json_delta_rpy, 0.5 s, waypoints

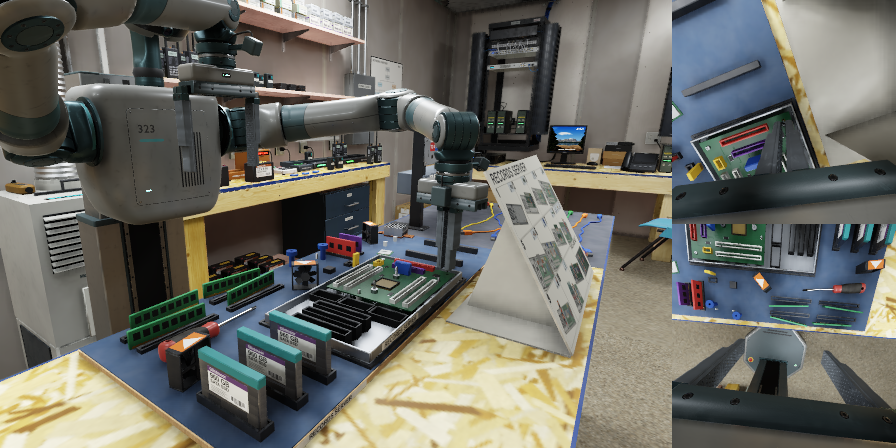R 361 -29 255, 0 0 -100, 0 -100 0, 128. L 687 256 53, 0 0 -100, 99 -15 0, 7. Camera 993 -475 325, -61 75 -24, 78 63 0

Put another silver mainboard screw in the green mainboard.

{"right": {"position": {"x": 0.3, "y": -0.2, "z": -0.4}}, "left": {"position": {"x": 7.1, "y": 3.9, "z": 0.1}, "rotation": {"roll": 0.1, "pitch": 0.2, "yaw": 72.1}, "grip": 0.00}}
